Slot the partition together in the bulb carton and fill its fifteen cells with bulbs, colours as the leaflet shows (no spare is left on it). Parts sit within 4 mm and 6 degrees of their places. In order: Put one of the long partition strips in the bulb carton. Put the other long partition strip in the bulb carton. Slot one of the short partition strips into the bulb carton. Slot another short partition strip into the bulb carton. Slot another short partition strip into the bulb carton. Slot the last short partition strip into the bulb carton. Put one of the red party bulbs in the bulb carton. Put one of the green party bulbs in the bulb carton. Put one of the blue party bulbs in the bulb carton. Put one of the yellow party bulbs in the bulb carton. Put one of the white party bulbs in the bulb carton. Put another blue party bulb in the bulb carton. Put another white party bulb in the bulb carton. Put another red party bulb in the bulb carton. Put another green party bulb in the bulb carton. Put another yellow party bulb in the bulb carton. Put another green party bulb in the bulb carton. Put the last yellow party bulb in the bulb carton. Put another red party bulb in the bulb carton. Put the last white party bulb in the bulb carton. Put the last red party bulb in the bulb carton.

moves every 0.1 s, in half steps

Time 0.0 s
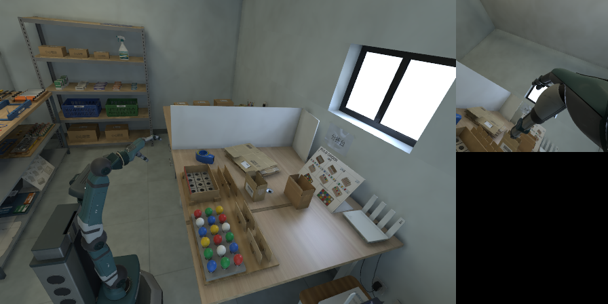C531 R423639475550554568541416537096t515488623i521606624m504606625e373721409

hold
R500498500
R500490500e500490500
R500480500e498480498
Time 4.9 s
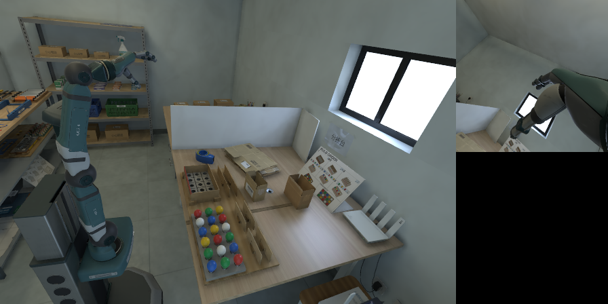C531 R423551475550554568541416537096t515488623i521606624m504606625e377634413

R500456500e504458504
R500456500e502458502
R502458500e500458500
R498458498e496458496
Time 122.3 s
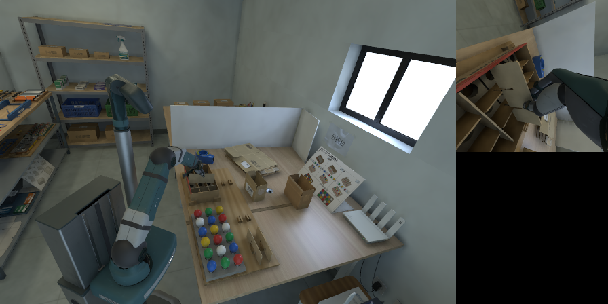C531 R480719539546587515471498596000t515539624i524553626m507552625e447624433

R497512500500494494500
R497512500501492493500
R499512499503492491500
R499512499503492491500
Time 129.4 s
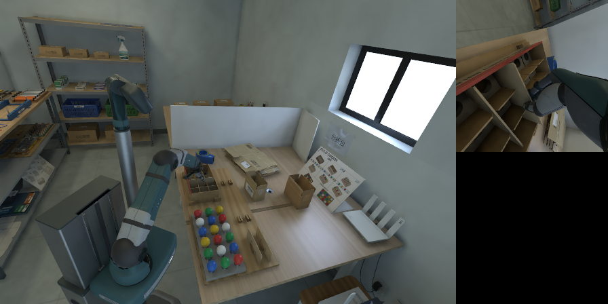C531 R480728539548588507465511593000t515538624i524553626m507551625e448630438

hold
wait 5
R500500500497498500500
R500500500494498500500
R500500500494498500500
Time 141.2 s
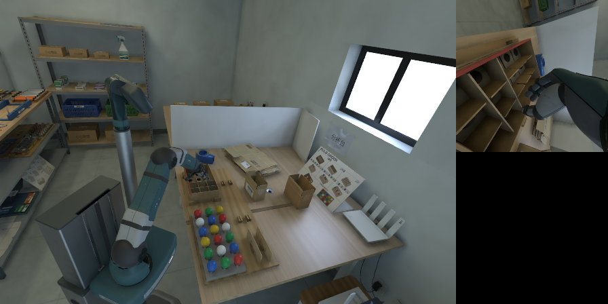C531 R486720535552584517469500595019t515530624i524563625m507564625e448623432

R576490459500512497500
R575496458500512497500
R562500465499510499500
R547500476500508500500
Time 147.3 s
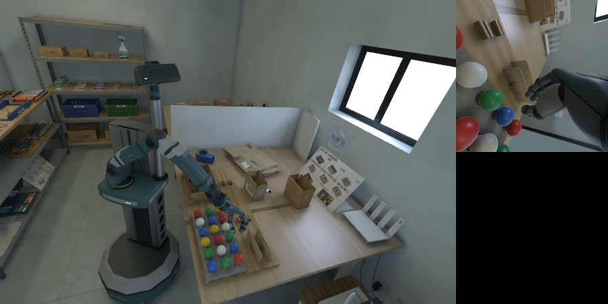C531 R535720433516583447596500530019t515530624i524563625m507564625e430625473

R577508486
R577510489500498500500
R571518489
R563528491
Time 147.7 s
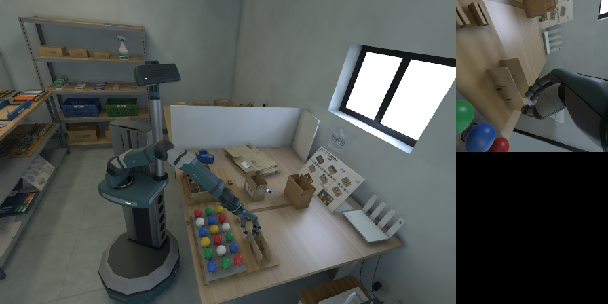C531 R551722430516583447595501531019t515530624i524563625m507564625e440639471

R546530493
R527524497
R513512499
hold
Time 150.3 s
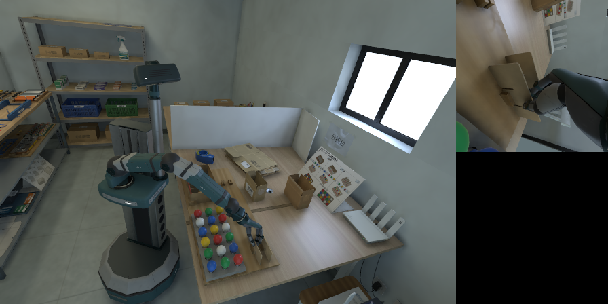C531 R557735428517583447595500531000t515540624i524553626m506553625e446652469

R497484500
R493468501i498490496
R491446502m499492496
R487428504501502499500
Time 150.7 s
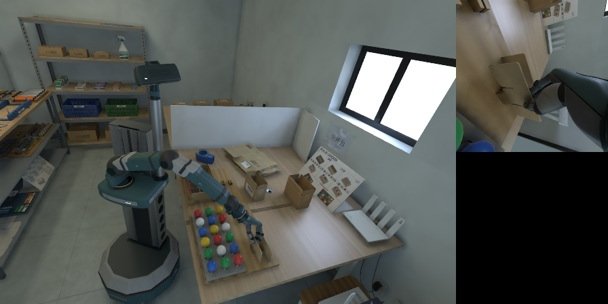C531 R556729428517583447595500531000t515540624i525553625m506553625e444647469

R476416506
R460416510
R441434513500502497500
R424456518
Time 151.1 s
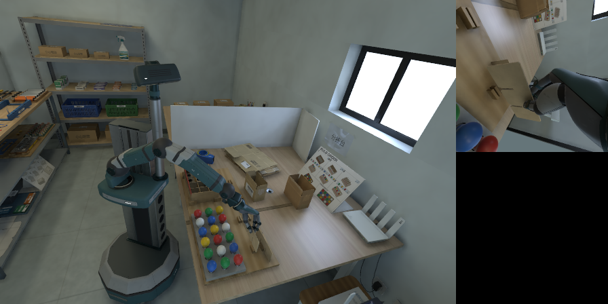C531 R548713430518583447595498530000t515540624i525553625m506553625e436632472

R411478522501502499500
R407492523501504499500
R406500522501504499500
R411502519501502499500
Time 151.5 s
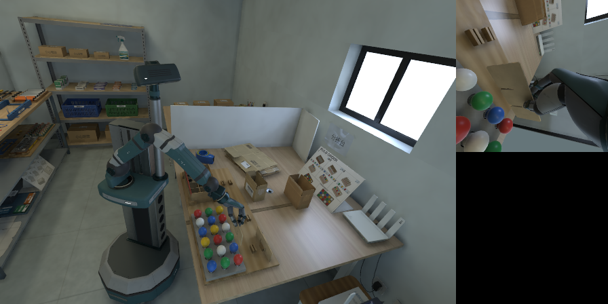C531 R529710435519583448596496528000t515540624i525553625m506553625e423617476

R430502516500502500500
R453500511
R476500503
hold
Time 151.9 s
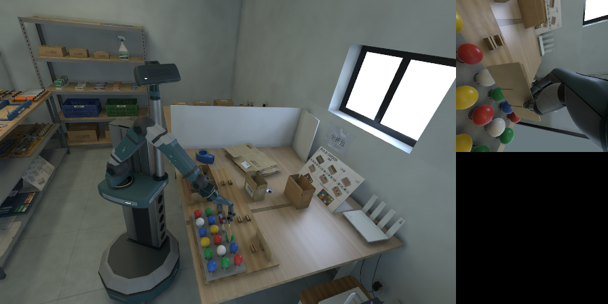C531 R518710438519583447596496527000t515540624i525553625m506553625e416612478

hold
hold
hold
B503500505
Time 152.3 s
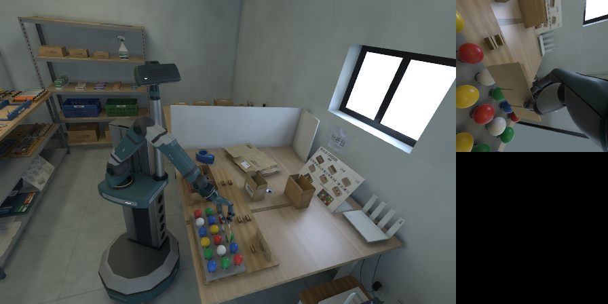C531 R518710438518583447596496527000t515540624i525553625m506553625e416612478

B509500512
B516500521
R500500500 B522501529
B528501538
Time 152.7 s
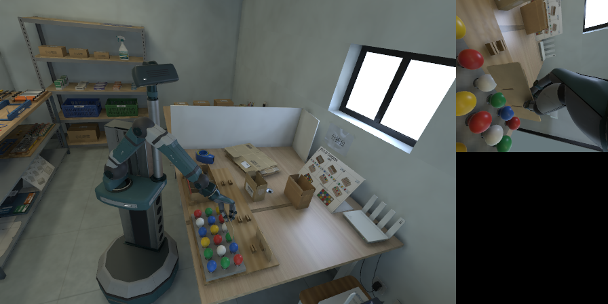C531 R522710442522583449594496534000t515540624i525553625m506553625e416612475

B533501544
R500500500 B539502551
B544502560
B548503566
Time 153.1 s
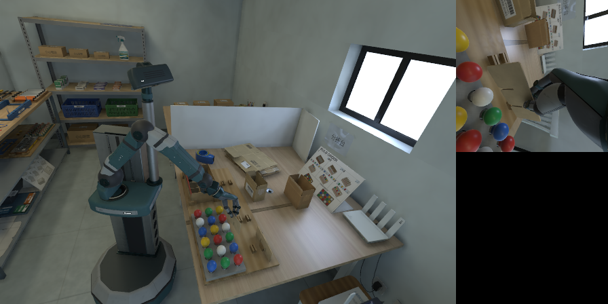C531 R527710450530583453587496549000t515540624i525553625m506553625e418612466

R500500500 B551503571
B555504576
B557504579
B559504582
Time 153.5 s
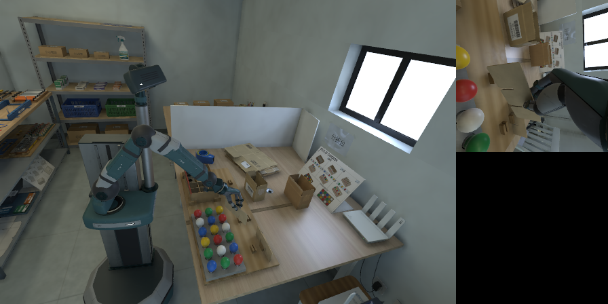C531 R533710463540583461574496567000t515540624i525553625m506553625e423612454

R501500502 B560505583
B561505584
R500500502500500500500 B560505583
R500500500 B559505580
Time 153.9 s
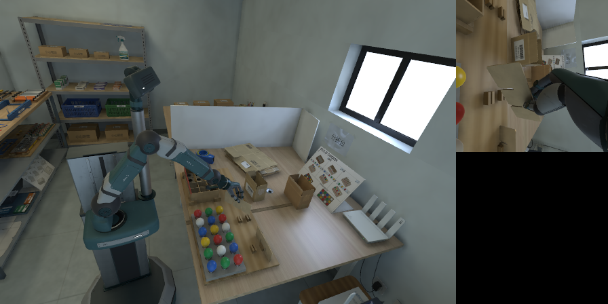C531 R536710479548583473555496584000t515540624i525553625m506553625e431612443

Ri496490496 B557505579
B555504575
B552504571
B548504566
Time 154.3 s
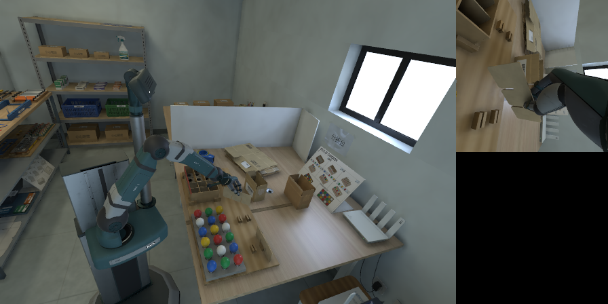C531 R535710493553583484535496594000t515540624i523553625m506553625e441612434

B544503561
R500500500 B539503552
B534502546
B528502537
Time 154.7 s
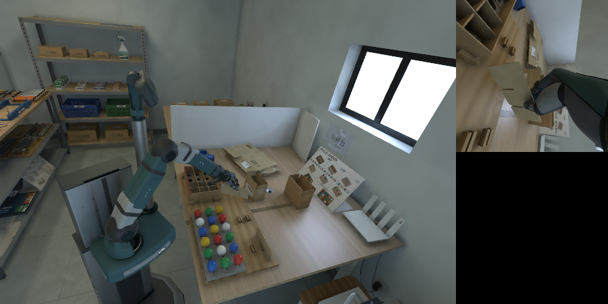C531 R533710502555583493519496598000t514540624i523553625m506553625e450612429

B522502528
B516501520
R501498498 B510501511
B504501506
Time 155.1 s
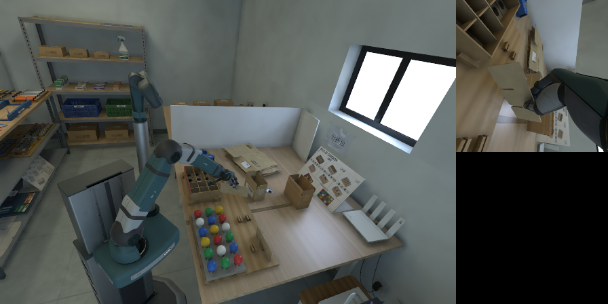C531 R532710505555583495514496599000t514540624i523553625m506553625e454612427

B500501513
B499501530
R497500501 B500501550
R497500501 B500501562
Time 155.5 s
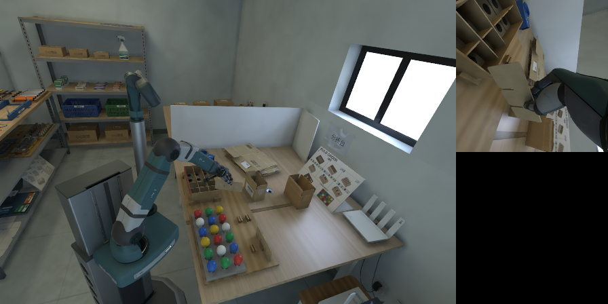C531 R521710516555583501505496600000t514540624i523553625m506553625e452612431

B500501567
B500501565
R500500500 B500501558
B499501544
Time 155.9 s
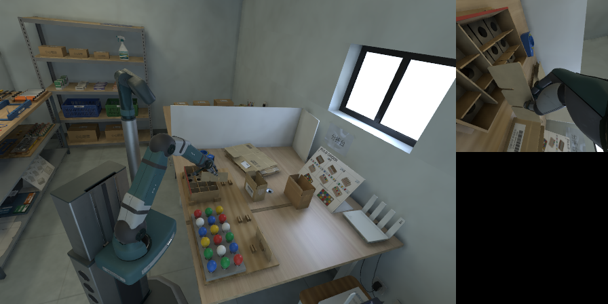C531 R499710535554583511487496599000t514540624i523553625m506553625e446612438

B499501527
R501500498
R503500497
hold
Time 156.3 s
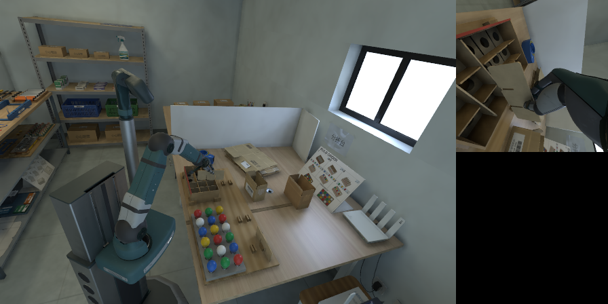C531 R495710537554583512484496599000t514540624i523553625m506553625e444612440

hold
hold
hold
Rt501516494i499490496 B502500500
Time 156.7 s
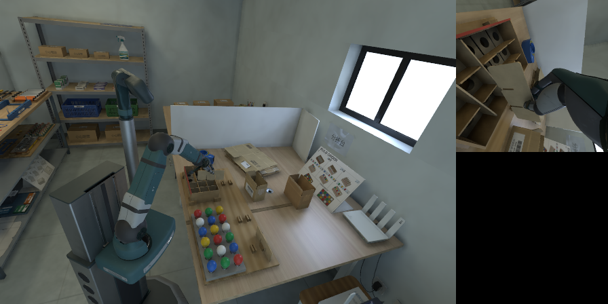C531 R495710537554583512484496599000t514540624i523553625m506553625e444612440

B510500500
B517500499
B518500494
hold
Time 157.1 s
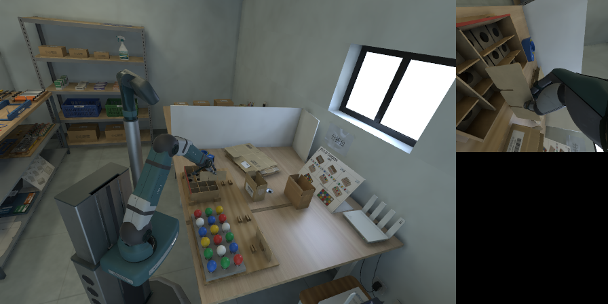C531 R500710536554583513483496598000t514540624i524552625m506553625e449612438

hold
hold
hold
hold
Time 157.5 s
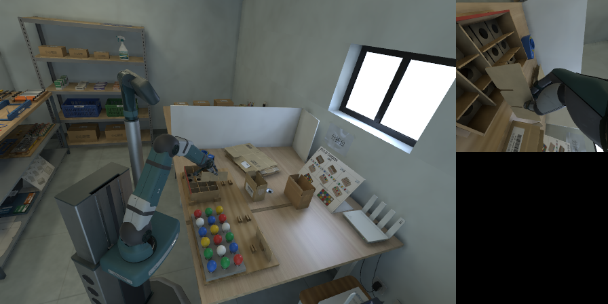C531 R501710535554583512484496599000t514540624i524552625m506553625e450612438

hold
hold
hold
hold
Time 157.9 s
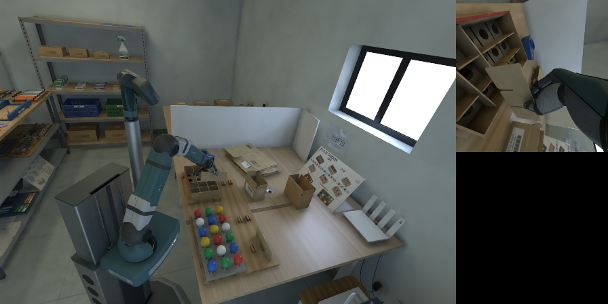C531 R501710535554583512484496599000t514540624i524552625m506553625e450612438

R488500508500498500500
R474502517500494500500
R457502529500492500500
R444502536500488500500
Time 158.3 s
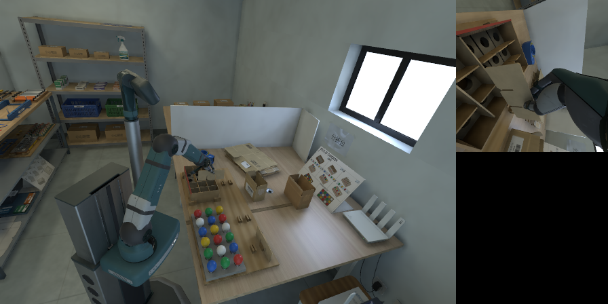C531 R494710540553583515479496598000t514540624i524552625m506553625e448612439

R438504541499488502500
R435504544499488502500
R435504544500488500500
R439502542500488500500
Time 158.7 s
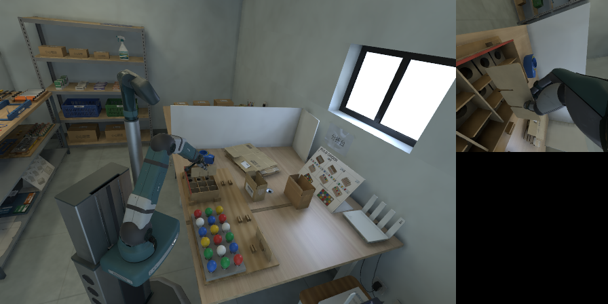C531 R481711549551584519470497595000t514540624i524552625m506553625e445614443

R451502532500490500500
R466502521t502517494m500492497
R481500510
R492500503500498500500
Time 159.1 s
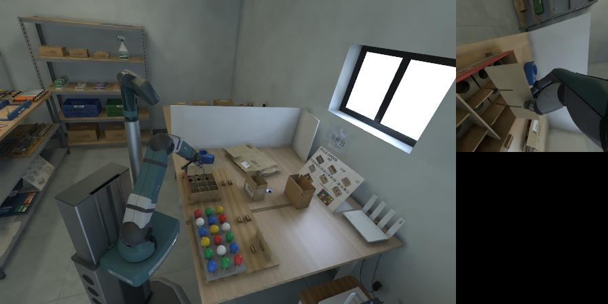C531 R476712553550584521467496594000t514540624i524552625m507554626e443616446

hold
R500500500
R500498500502500501500
R501500498508502499500t502515494m499493496
R502500494516504500500t502514494i497492496
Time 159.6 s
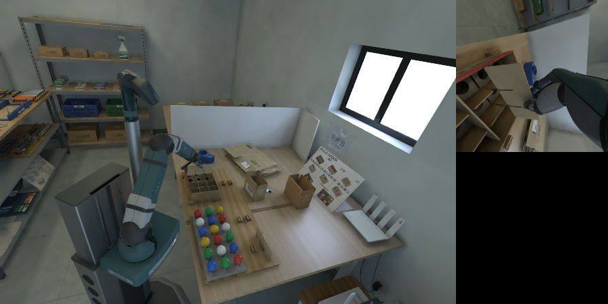C531 R476712553551583523467495594000t514540624i524552625m507554626e443616446

R502500491518504500500t502513495i497492497
R504500493518504500500m499494497
R503500497511502499500i499493497
R501500498i499493497
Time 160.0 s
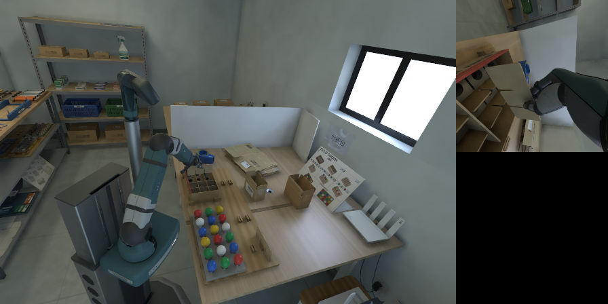C531 R476712552552580531469484594000t514540624i523552625m507553625e443615445

R500500500501500498500
hold
hold
hold
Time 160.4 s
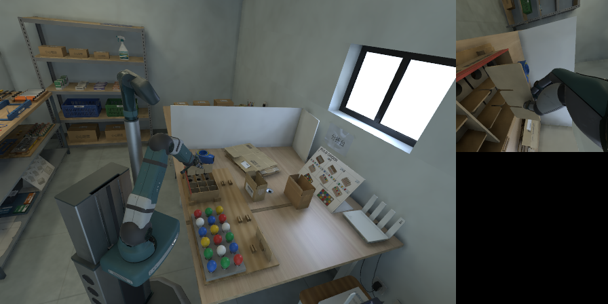C531 R476712552552579531469483594000t515540624i523552625m507553625e443615445

B492500500
B482500500
B477500501
B483500504
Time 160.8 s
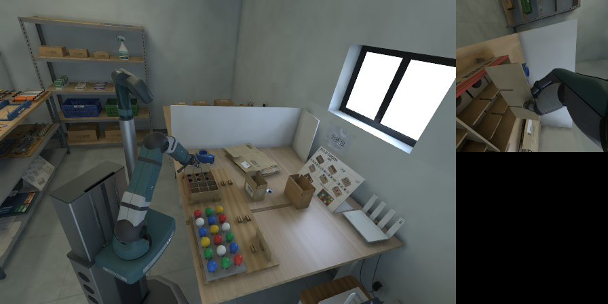C531 R471712554552579531470483594000t515540624i523552625m507553625e438615447

Rt502512495
hold
hold
hold
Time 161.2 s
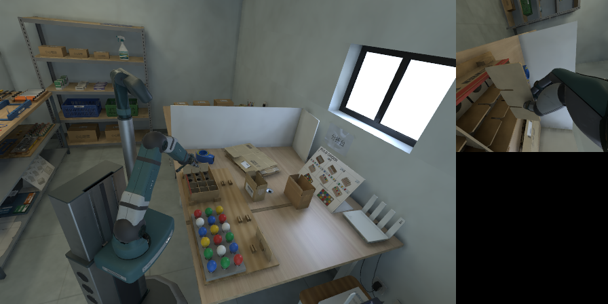C531 R469712555552580531469483594000t515540624i523552625m507553625e436615448

hold
hold
hold
hold
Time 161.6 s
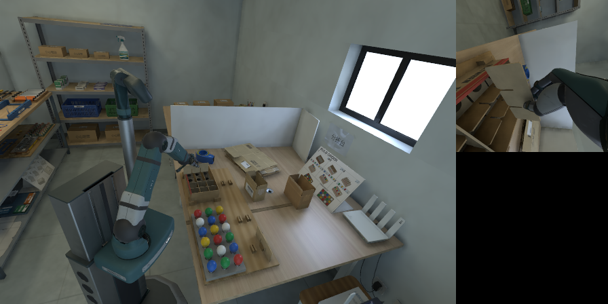C531 R469712555552580531469483594000t515540624i523552625m507553625e436615448

R501500498
R514498496496502499500
R527498494490502499500
R532502494489502501500
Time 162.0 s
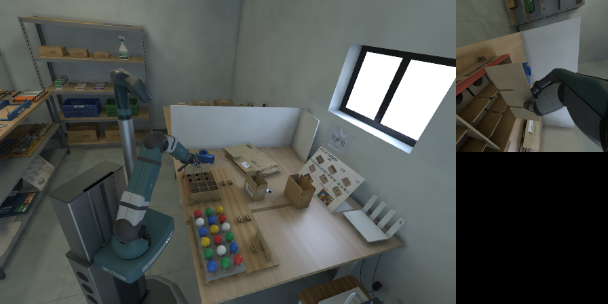C531 R473712554552581527470488595000t515540624i523552625m507553625e437615447

R529504494490502499500
R517504496494502500500
R507500498
hold
hold
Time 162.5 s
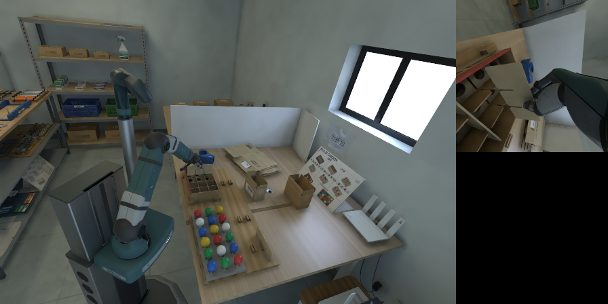C531 R476712553553582524471491595000t515540624i523552625m507553625e438616448

R500502500
R499504502498498499500
R499506502
R500510500
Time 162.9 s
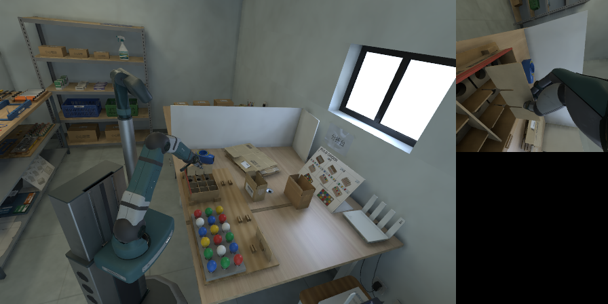C531 R476713553553581523471492595000t515540624i523552625m507553625e438616448

R500512500
R500512500
hold
hold
